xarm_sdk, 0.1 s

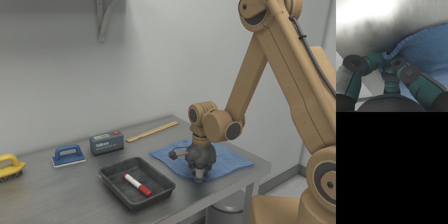R 298 -375 19, 0 1 -100, 0 -100 -1, 8, tips 0 -23 119, 8 5 119, -9 5 119. Camera 296 486 568, 12 -93 -36, -99 -13 1
arm.set_servo_cartesian([298.4, -375.3, 19.4, -179.6, 0.0, -0.2])
arm.set_gripper_position(48)
arm.move_thumb(0.0, -23.0, 119.0)
arm.move_index(8.3, 4.8, 119.2)
arm.move_middle(-8.6, 5.0, 119.4)

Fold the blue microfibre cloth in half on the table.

arm.set_servo_cartesian([298.6, -375.9, 16.9, -179.9, 0.0, -0.2])
arm.set_gripper_position(14)
arm.move_thumb(0.0, -19.1, 120.0)
arm.move_index(7.0, 4.6, 119.0)
arm.move_middle(-7.2, 4.7, 119.1)
